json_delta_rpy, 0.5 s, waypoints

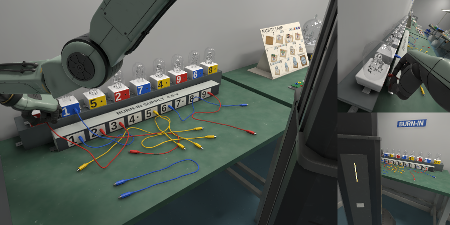R 669 -50 101, 23 -15 -96, -56 -83 0, 0, tips 22 43 128, 25 65 131, 8 54 75, -14 52 67. Base. Camera 9 427 554, 34 -79 -51, -92 -39 0

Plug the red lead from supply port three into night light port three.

{"arm": {"position": {"x": 10.4, "y": -7.2, "z": -0.4}, "rotation": {"roll": 0.4, "pitch": 0.8, "yaw": -0.8}, "thumb": {"thumb_x": 5.0, "thumb_y": 23.8, "thumb_z": -13.9}, "index": {"index_x": 5.1, "index_y": -22.9, "index_z": -16.0}, "middle": {"middle_x": 0.0, "middle_y": 0.0, "middle_z": 0.1}, "ring": {"ring_x": 0.0, "ring_y": 0.0, "ring_z": 0.1}}, "base": {"forward": 0.1, "left": 0.0, "turn_left": 0.0}}
